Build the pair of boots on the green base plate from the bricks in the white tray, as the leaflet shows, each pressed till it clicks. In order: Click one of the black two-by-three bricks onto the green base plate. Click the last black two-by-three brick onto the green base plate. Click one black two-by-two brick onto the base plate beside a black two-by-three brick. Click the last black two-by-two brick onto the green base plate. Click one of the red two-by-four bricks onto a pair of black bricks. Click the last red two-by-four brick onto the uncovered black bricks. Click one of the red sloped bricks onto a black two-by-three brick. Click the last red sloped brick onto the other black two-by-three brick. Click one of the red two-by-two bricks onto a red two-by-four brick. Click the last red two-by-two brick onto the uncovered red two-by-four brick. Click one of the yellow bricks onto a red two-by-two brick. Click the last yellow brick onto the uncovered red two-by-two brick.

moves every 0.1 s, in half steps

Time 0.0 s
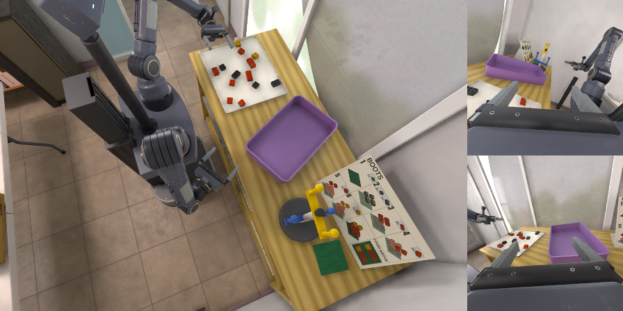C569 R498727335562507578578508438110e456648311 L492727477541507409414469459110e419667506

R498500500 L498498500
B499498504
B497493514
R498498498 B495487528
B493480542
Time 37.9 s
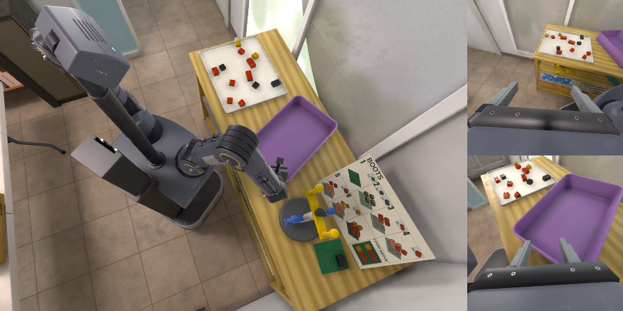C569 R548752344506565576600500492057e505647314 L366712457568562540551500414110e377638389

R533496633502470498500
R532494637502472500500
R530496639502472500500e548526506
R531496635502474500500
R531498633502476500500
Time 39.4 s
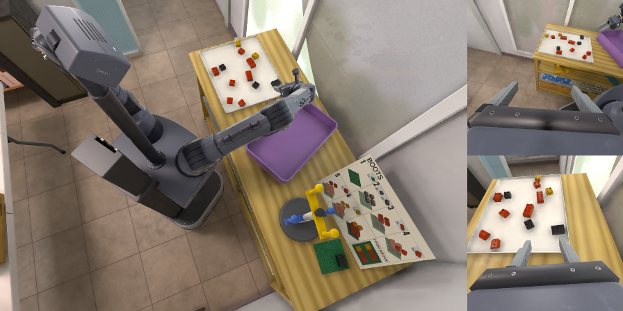C569 R568761450468568566590500543057e541681356 L366713457568562540551500414110e377638389

R514562607498498498500
R511562582498500498500
R510552558498500498500
R506540540
R505522518
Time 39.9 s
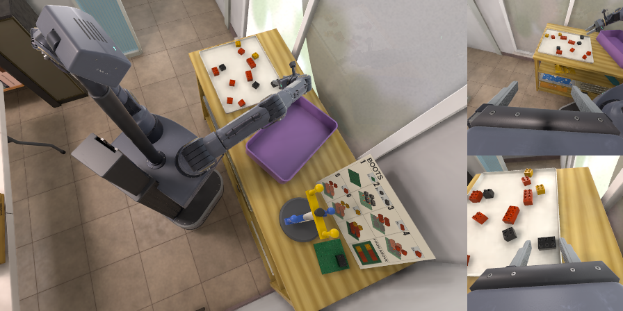C569 R570774468468569565590501544057e542701376 L366713457568562540551500414110e377638389

hold
hold
hold
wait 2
R498498496
R498498494
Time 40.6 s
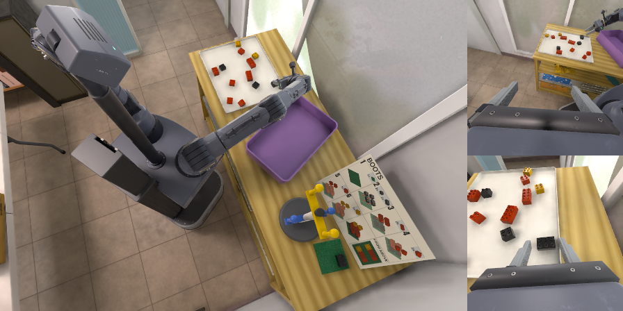C569 R570775468468569565590500544057e542702376 L366713457568562540551500414110e377638389

hold
R500498498
hold
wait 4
R492508512500498498500
R487518523500496498500
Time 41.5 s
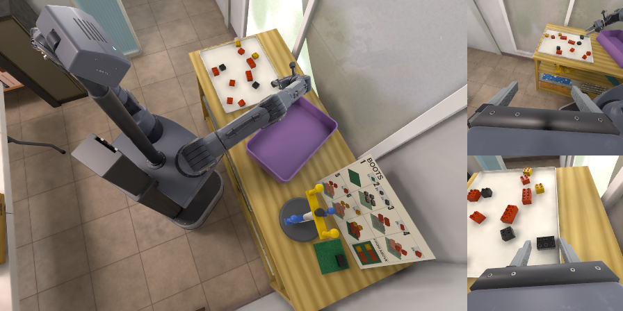C569 R570775468468569565590500544057e542702377 L366712457568562540551500414110e377638389

R485528525
R491532518500498500500
R494532510
R496524504
R498514500
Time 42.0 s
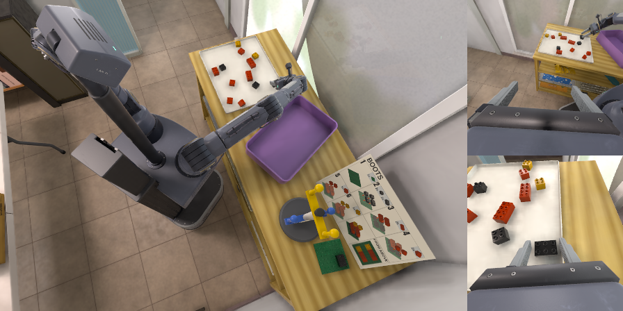C569 R568783473467570564589500546057e540710381 L366713457568562540551500414110e377638389

hold
hold
R500496498500500500460
R500496498500500500460
R498498498500500500460
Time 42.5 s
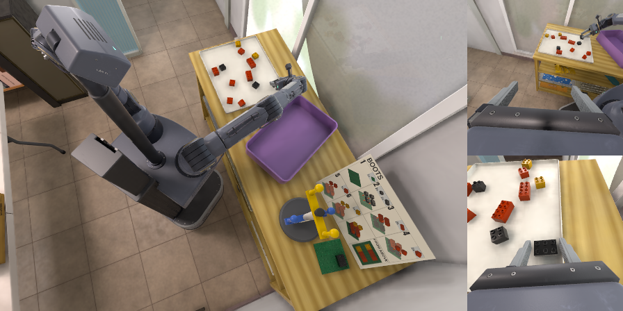C569 R568784473467570564589500546057e540711381 L366713457568562540551500414110e377638389

hold
R498498500500500500460
R500498500500500500490
R500498498500500500490
R498498498500500500490
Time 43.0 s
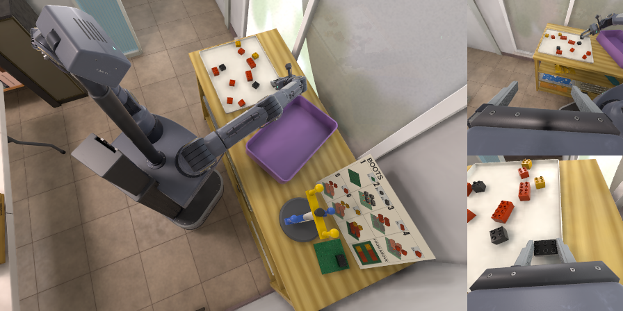C569 R568784473467570564589500546046e540711381 L366713457568562540551500414110e377638389

R498498498
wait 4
R500476498
R500454496
R500438496
R498438492
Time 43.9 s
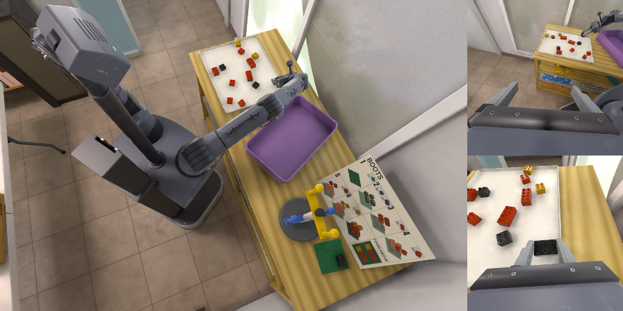C569 R568776473467570564589500546046e540705380 L366713457568562540551500414110e377638389

R503432478500502500500
R506428458502504500500
R509418430502506500500
R510414406502506502500
R510414390502508502500
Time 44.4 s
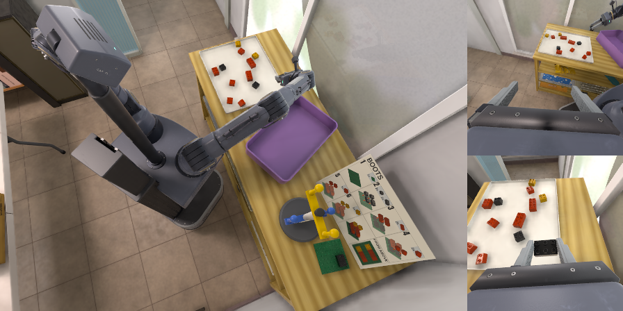C569 R570757460470569566591499542046e540685367 L366713457568562540551500414110e377638389

R509424386504508502500
R507430378502510502500
R503434374502512502500e470428397
R499440374502512502500
R497444370502514500500
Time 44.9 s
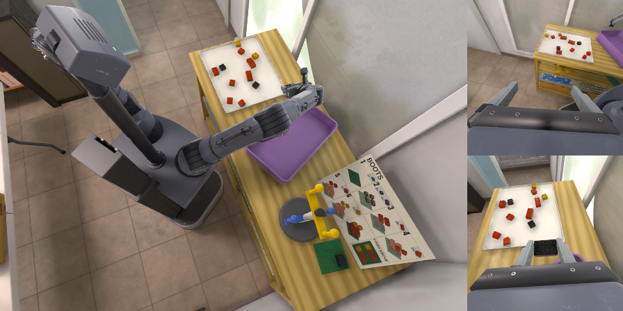C569 R571740429476567570594499533046e533665341 L366713457568562540551500414110e377638389

R491448370500516502500
R487450369500518502500
R485452369500518500500
R481454367500520500500
R479456369500524500500
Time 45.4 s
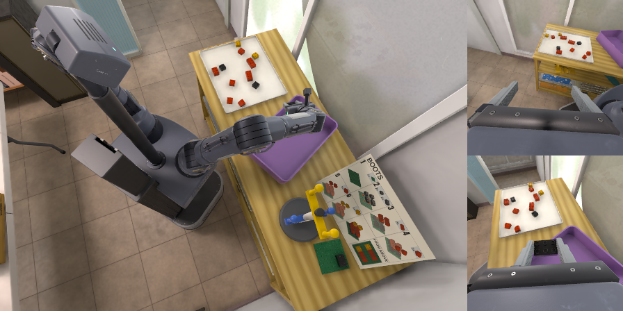C569 R568727396488566574599499517046e513650323 L366713457568562540551500414110e377638389

R475458369500526502500
R473462369498526502500
R473464367498528500500
R473466365498530500500
R476470363498530502500
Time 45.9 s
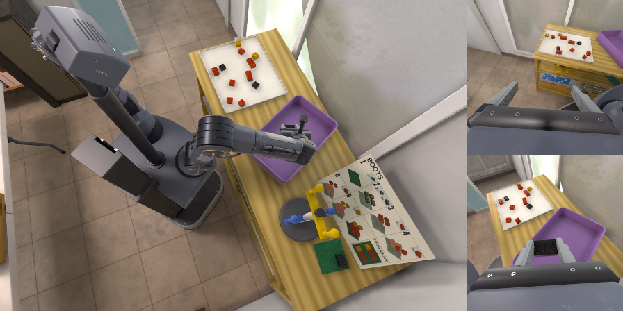C569 R561717362507567574600499492046e489641319 L366712457568562540551500414110e377638389

R480476363498532502500
R482482361496532502500
R484486357496534502500
R490492355496534502500
R496498354496536502500
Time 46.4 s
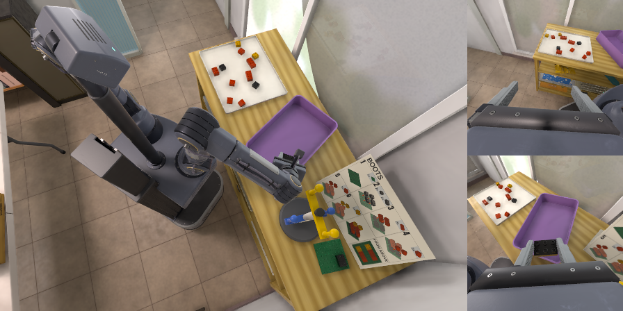C569 R556713327527569568593500464046e479639322 L365712457568562540551500414110e377638389

R502504354496536502500
R506512356496534502500
R512518358496534502500
R518526359498536502500
R524536357498536502500
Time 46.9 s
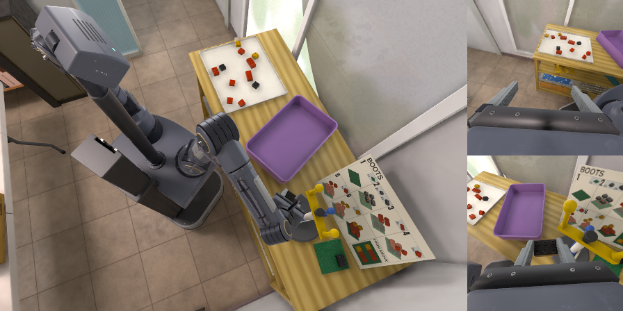C569 R558716290545571555577500437046e495642319 L365712457568562540551500414110e377638389

R531548365498534502500e590548450
R537556369498534502500
R545564378498534500500
R551574384498534500500
R558582398498532500500
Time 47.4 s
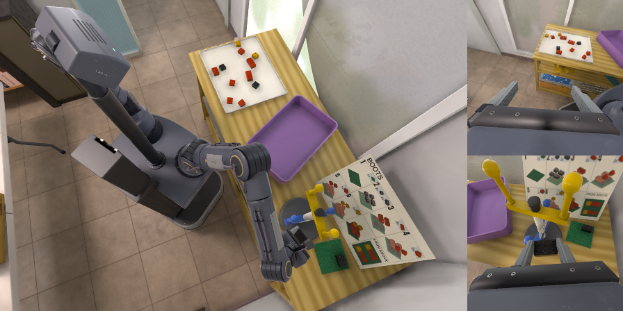C569 R568731258558572539556500417046e516657304 L366712456568562540551500414110e377638389

R566590407500530498500
R573592421500528498500
R581598429500528498500
R588598444500528496500
R590596456500526496500
